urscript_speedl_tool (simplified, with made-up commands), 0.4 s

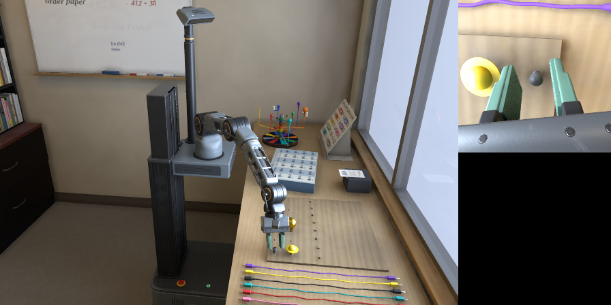R 176 848 1093, 4 91 -41, -100 0 -10, 34. Base. Camera 896, 0 40 92, 100 -1 0

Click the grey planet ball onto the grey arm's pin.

speedl(in_tool([-0.012, -0.001, 0.028, 0.00, 0.00, 0.00]), a=5)
rq_move(163)
set_base([0.000, 0.000, 0.000])
